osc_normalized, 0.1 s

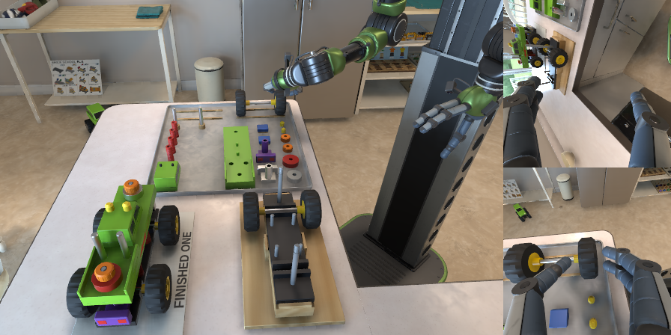R 295 -377 1025, -45 -61 -65, -81 59 0, 46, tips 0 -32 145, 12 30 147, -12 31 147. L 297 141 1100, 65 -24 -72, -68 25 -69, 126, tips 0 75 145, 12 -74 147, -12 -74 147. Base. Camera 1054 405 1567, -49 -61 -63, -78 63 0

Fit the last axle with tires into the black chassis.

[0.000, 0.000, 0.000, 0.000, 0.000, 0.000, 0.27, 0.000, 0.000, 0.000, 0.000, 0.000, 0.000, 0.000, 0.000, 0.000, 0.000, 0.000, 0.000, 0.000, 0.000, 0.000, -1.00, 0.000, 0.000, 0.000, 0.000, 0.000, 0.000, 0.000, 0.000, 0.000, 0.000, 0.000, 0.000]
